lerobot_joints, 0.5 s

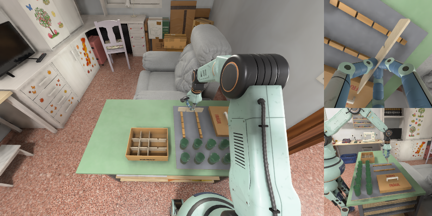R joints -4 43 85 0 48 3, 577 47 942, 1 1 -100, 100 2 1, 0, tips 0 -9 146, 5 4 146, -6 4 146. Torso joints 320. Base. Camera 44 214 1567, 64 4 -77, 6 -100 0
{"j1.pos": -4.5, "j2.pos": 43.2, "j3.pos": 84.5, "j4.pos": 0.0, "j5.pos": 48.0, "j6.pos": 3.4, "grip.pos": 0, "thumb_x.pos": 0.0, "thumb_y.pos": -9.3, "thumb_z.pos": 146.3, "index_x.pos": 5.4, "index_y.pos": 4.3, "index_z.pos": 145.8, "middle_x.pos": -6.1, "middle_y.pos": 4.3, "middle_z.pos": 145.6, "t1.pos": 320.4, "forward.pos": 0.0, "left.pos": 0.0, "turn_left.pos": 0.0}

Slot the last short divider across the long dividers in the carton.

{"j1.pos": -9.0, "j2.pos": 37.9, "j3.pos": 94.0, "j4.pos": 0.3, "j5.pos": 44.4, "j6.pos": 28.0, "grip.pos": 3, "thumb_x.pos": 0.0, "thumb_y.pos": 5.7, "thumb_z.pos": 137.9, "index_x.pos": -8.6, "index_y.pos": -8.7, "index_z.pos": 133.8, "middle_x.pos": 8.4, "middle_y.pos": -7.2, "middle_z.pos": 134.6, "t1.pos": 320.3, "forward.pos": -0.1, "left.pos": -0.2, "turn_left.pos": 0.0}
